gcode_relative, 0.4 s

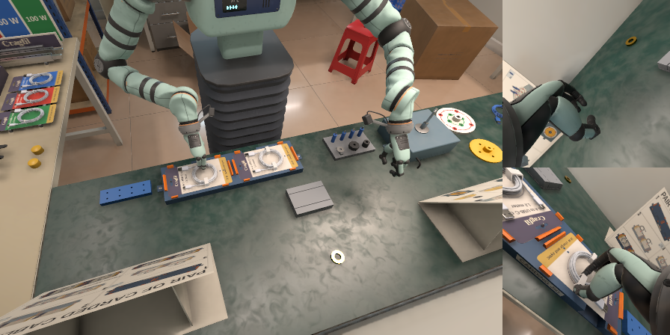R 299 -215 39, -1 0 -100, 100 0 -1, 9, tips 12 23 104, 13 53 105, 5 37 53. L 515 304 107, 0 0 -100, -100 0 0, 12, tips 14 -22 91, 14 -57 92, 5 -37 62. Base. Camera 832 -221 723, -56 18 -81, 28 96 2

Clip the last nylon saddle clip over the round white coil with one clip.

T1 G91 G1 X1.0 Y-0.7 Z8.6 A0.0 B0.0 C0.0 S0.0
T2 G91 G1 X0.8 Y-0.4 Z-0.4 A0.0 B0.0 C0.0 S12.5
